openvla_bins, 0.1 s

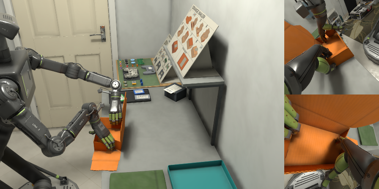R -233 268 1626, -22 77 59, 85 45 -27, 96, tips 15 -36 106, 21 128 109, 4 128 110, -13 129 106, -30 124 85. L -179 167 1752, 0 91 42, 4 -42 91, 17, tips 16 -36 122, 21 -67 125, 4 -69 124, -12 -69 122, -27 -68 109. Base. Camera 1850, -1 -86 -52

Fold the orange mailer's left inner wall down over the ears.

128 128 128 128 128 128 255 128 128 128 128 128 128 128 128 128 128 128 128 128 128 128 128 128 128 130 128 128 0 128 127 128 128 129 128 128 128 128 128 129 128 128 128 128 128 128 128
